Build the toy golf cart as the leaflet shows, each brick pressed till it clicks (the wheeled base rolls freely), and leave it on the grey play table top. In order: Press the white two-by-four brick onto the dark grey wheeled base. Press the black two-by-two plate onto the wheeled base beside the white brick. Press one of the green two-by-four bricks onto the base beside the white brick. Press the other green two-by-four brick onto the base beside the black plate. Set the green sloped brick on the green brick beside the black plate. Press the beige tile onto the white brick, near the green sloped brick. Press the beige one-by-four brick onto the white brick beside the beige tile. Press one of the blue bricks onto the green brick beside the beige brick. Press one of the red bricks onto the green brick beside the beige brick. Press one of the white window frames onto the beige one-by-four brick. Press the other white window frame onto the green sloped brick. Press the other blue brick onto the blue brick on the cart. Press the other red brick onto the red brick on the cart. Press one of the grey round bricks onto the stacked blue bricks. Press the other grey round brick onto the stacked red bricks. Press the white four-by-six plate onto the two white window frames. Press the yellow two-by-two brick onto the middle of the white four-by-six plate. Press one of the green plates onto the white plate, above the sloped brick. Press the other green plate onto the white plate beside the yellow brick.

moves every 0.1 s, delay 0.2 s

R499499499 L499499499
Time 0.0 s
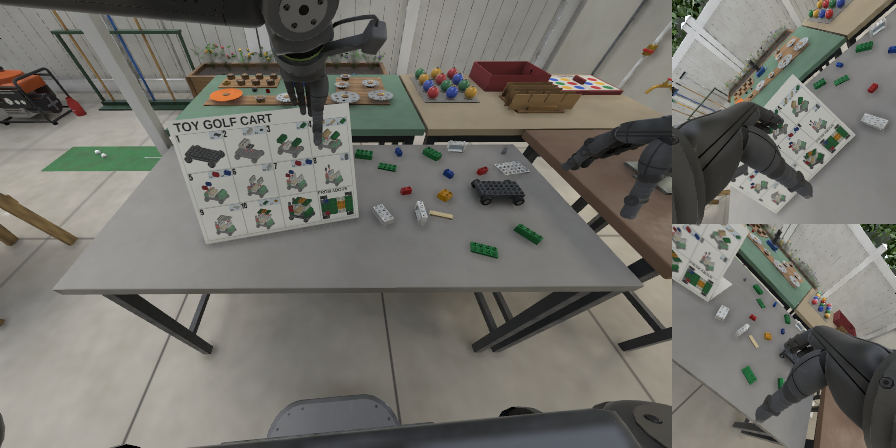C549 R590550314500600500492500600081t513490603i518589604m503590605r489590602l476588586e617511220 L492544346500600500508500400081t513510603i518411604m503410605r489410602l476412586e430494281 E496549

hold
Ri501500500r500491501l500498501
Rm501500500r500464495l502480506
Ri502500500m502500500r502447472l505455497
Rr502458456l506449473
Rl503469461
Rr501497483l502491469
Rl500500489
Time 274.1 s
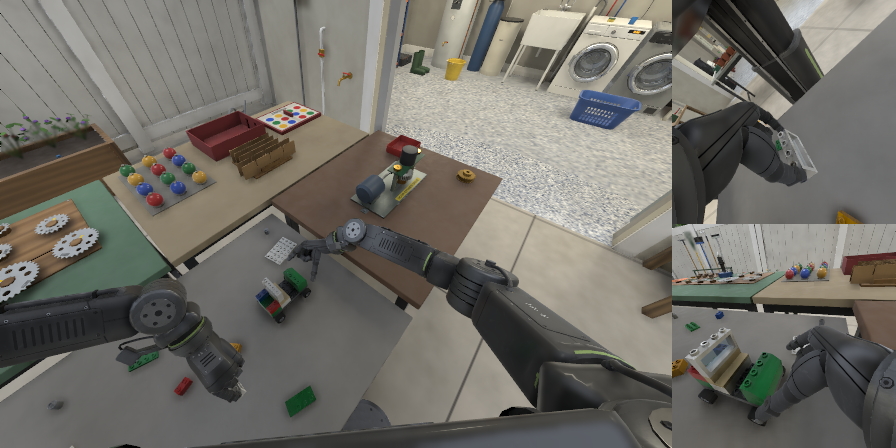C550 R475647339453571447425500566061t512489603i513589604m505536562r492534555l482533550e566597298 L454626272500600500426500567039t512496605i512427605m506463553r492465547l482465543e377558256 E496549

L534475550
L530486555e531497548
L525496558e531499543
L519508560501500500500e533505539
L513516561e532510533
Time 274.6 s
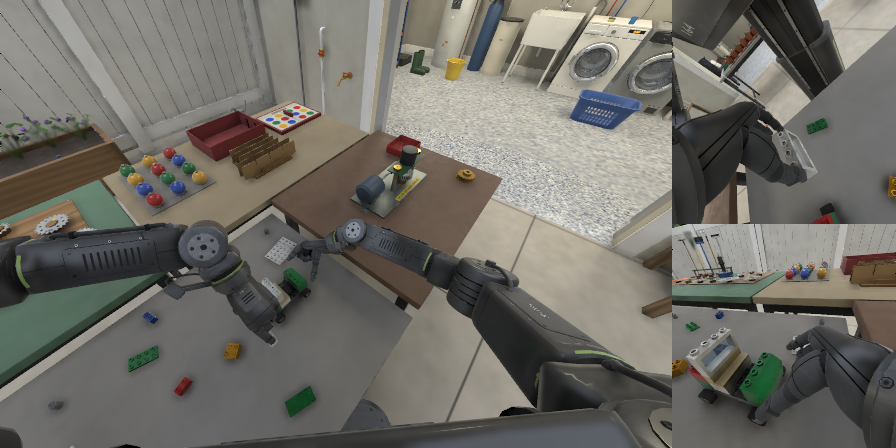C550 R475647338453571447425500566061t512489603i513589604m505536562r492534555l482533550e566597298 L467619295500600499426501567039t512496605i512427605m506463553r492465547l482465543e388556277 E496549

L508524560e532513529
L505528558e533516526
L502529553e533518523
L501527547e532517520
L501522538e528513516
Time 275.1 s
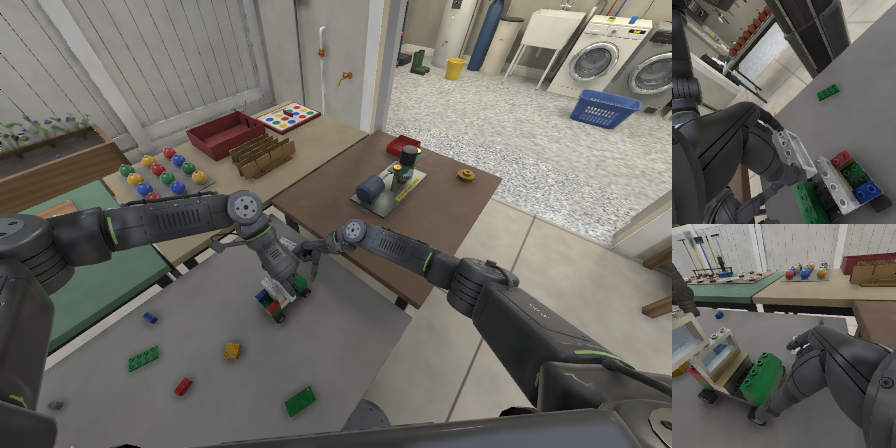C550 R475647338453571447425500566061t512489603i513589604m505536562r492534555l482533550e566597297 L470628319500600499426501567039t512496605i512427605m506463553r492465547l482465543e402562290 E496549

L501517529e524506514
L500510517
L499505507
hold
hold
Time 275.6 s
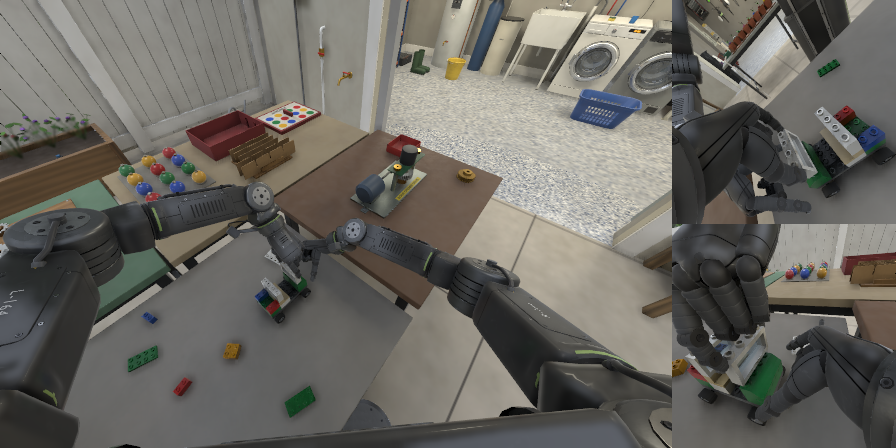C550 R475647338453571447425500566061t512489603i513589604m505536562r492534555l482533550e566597297 L470634330500600499426501567039t512496605i512427605m506463553r492465547l482465543e411565295 E496549

hold
hold
hold
R496504495
R493509491
R491512490500499499500
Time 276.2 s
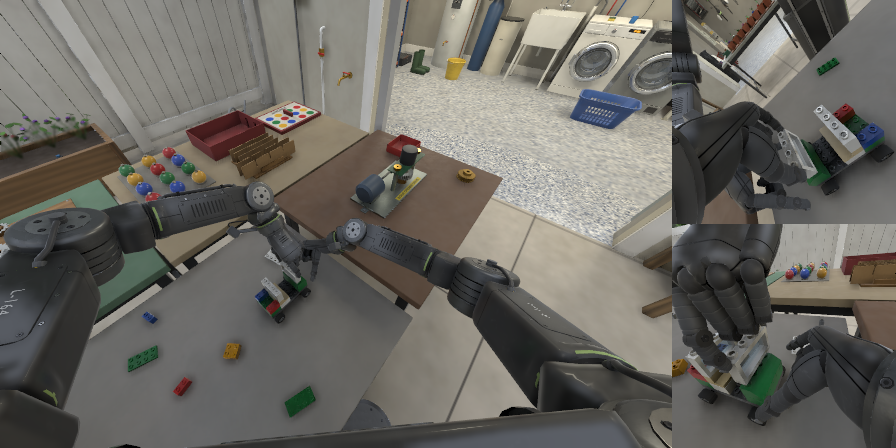C550 R475647338453571447425500566061t512489603i513589604m505536562r492534555l482533550e566597297 L470634331500600500426500567039t512496605i512427605m506463553r492465547l482465543e411565295 E496549

R492510491e491502499
R494508492e493501500
R495507493
hold
R499502497 Lt501466494r500499499
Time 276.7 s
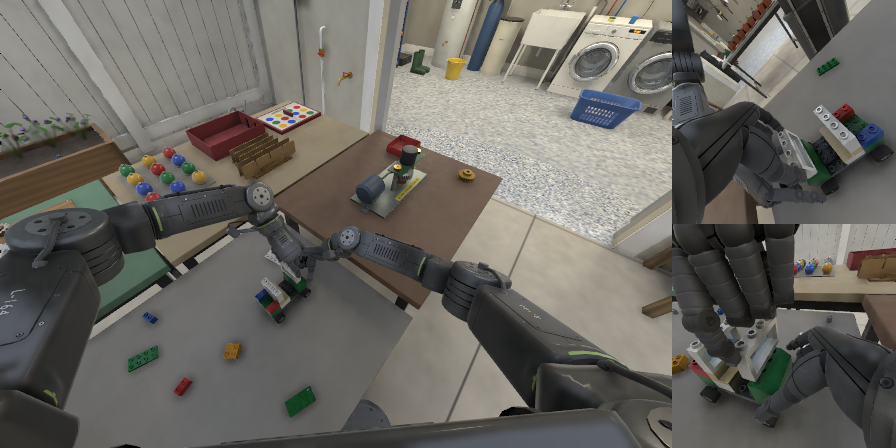C550 R472652334454571447424500565061t512489603i513589604m505536562r492534555l482533550e563599297 L470635331500600500426500567039t512496605i512427605m506463553r492465547l482465543e411565295 E496549

hold
Rt500503501i500497501
Rt500508501i499492501
Rt500511501i500489501
Rt500506500i500494500
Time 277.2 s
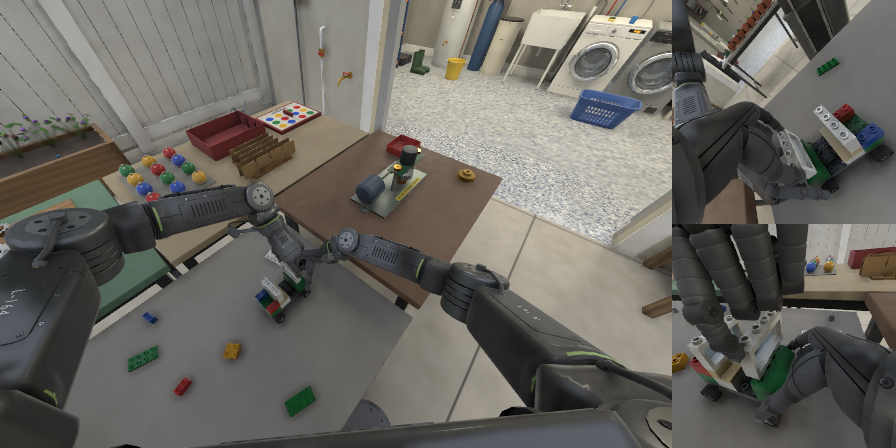C550 R471653334454571447424500566056t513493604i513585605m505536562r492534555l482533550e563599296 L470635331500600500426500567039t512496605i512427605m506463553r492464547l482465543e411565295 E496549

Rt500505500i500495500
hold
Rt500508501i500491501m500500499r500500499l500500499
Rt501513501i501488501m500500497r500500497l500500498
Rt501514500i501487500
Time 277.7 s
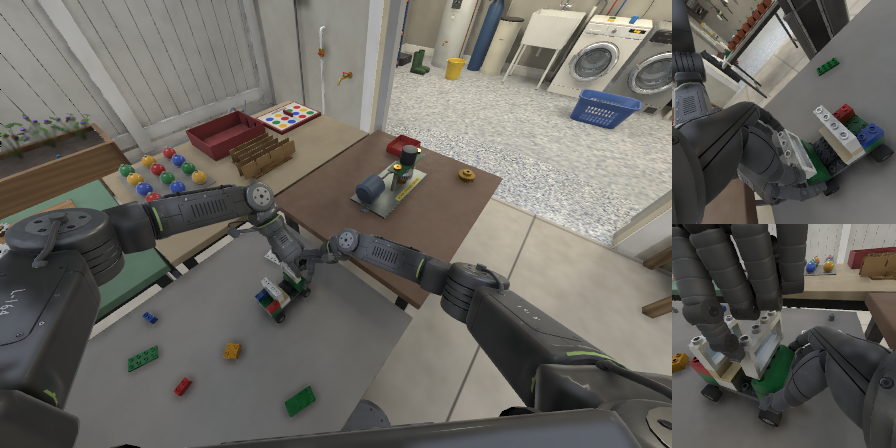C550 R472653334454571447424500566041t512502605i513574606m505536562r492534555l482533550e563599296 L470635331500600500426500567039t512496605i512427605m506463553r492464547l482465543e411565295 E496549

Rm500500497l501500498
Rm500500497r500500498l501500498
Rr500500498
Rm500500497r500500498l500500498
hold
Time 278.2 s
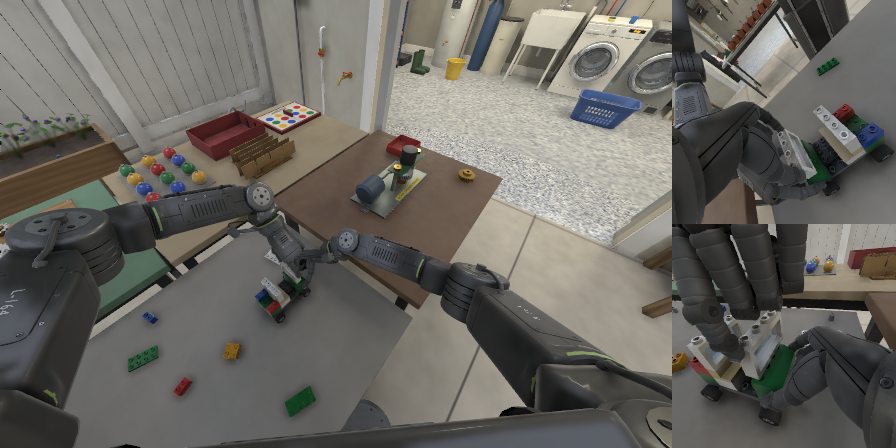C550 R472653334454571447424500566040t513503605i513574606m505537556r492534551l482533546e563599296 L470635331500600500426500567039t512496605i512427605m506463553r492464547l482465543e411565295 E496549

Rt500511501i500489500m500500497r500500498l500500498 L500500499
Rr500500498 L500502499501498499500
Rm500501498l500501498 L499505499501497498500
Rt501513500i501488500r500501499 L498506499
Rm500501499r500501499 L499505499
Ri501487500l500501499 L500503500
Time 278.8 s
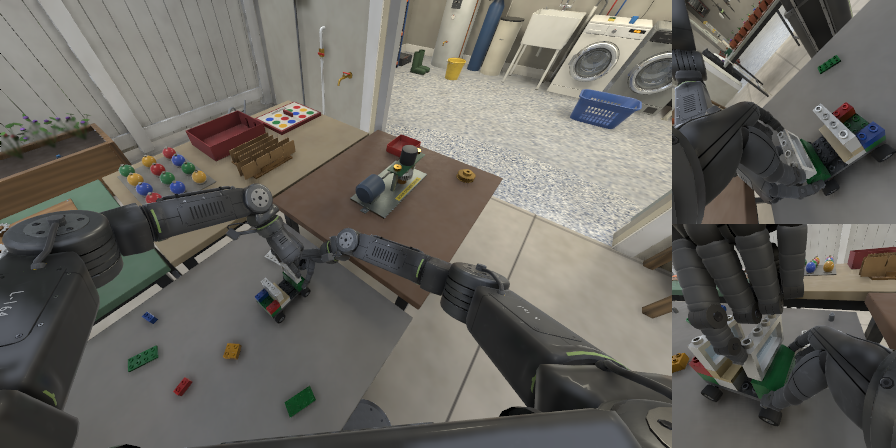C550 R472653334454571447424500565041t512503605i513574606m505537553r492534548l482534543e563599296 L469636331502600501424501565039t512496605i512427605m506463553r492464547l482465543e410566294 E496549

Rr500501499 L501502500
L501502499
L501501498
R500499499 L501501498
hold
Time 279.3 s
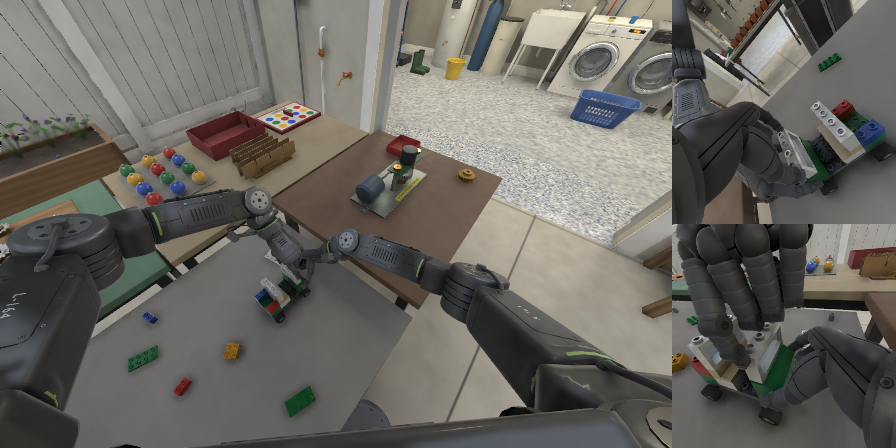C550 R471653334454571447424500565041t513503605i513574606m505538553r492535547l482535543e563599296 L469637331502600501424501565039t512496605i512427605m506463553r492464547l482465543e410567294 E496549

L500503499
L500504499
L500506499t503465494
L500507499
hold
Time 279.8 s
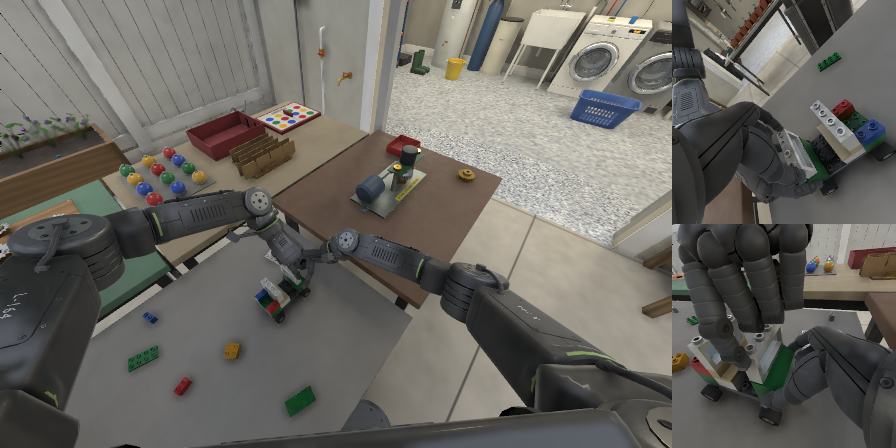C550 R471653334454571447424500566041t512503605i513574606m505538553r492535547l482535543e563599297 L469638331502600501424501565039t512496605i512427605m506463553r492464547l482465543e410567294 E496549

hold
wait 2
L500505499
L500507499
L500508499
L500508499
